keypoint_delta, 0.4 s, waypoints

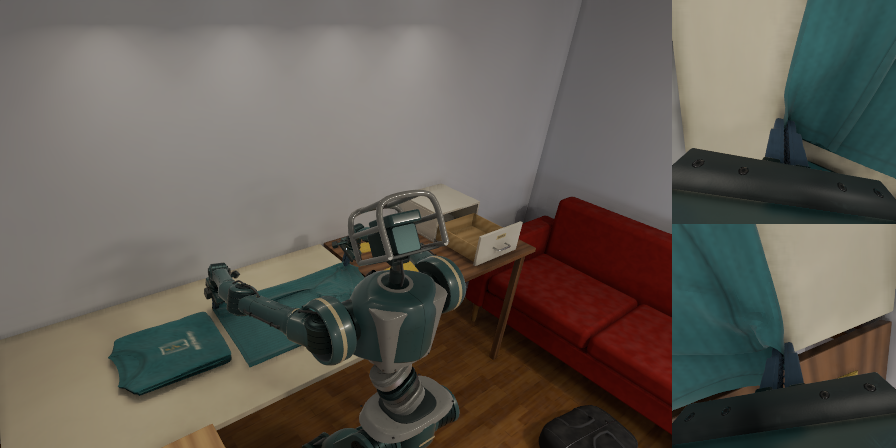R 96 1141 1806, -19 94 27, -52 -33 79, 4. L -420 1141 1458, -18 94 28, 53 33 -78, 4. Base. Camera 1944, 2 46 89, 100 -5 0

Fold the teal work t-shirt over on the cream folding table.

R498500502510505487492493515 L498502502509505486489492514
